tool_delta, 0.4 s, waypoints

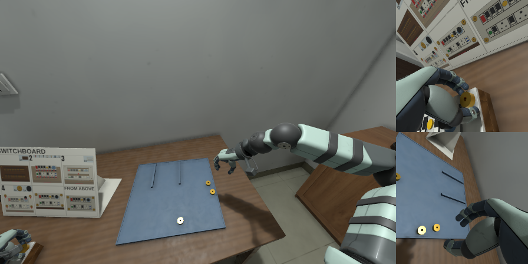R 106 440 348, 0 100 -1, -87 0 49, 35, tips 13 15 104, 20 63 105, 5 63 105, -9 34 56. L -577 567 129, 0 100 -1, 60 -1 -80, 31, tips 13 -17 104, 20 -61 105, 6 -61 105, -9 -34 55. Base. Camera 1410, 0 59 81, 100 0 0

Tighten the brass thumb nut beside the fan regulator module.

R501500500500500500501t500500500i500499500m500500500r500500498 L500500498501500440490t500495500i500506500m500506500r500500500 B500499500
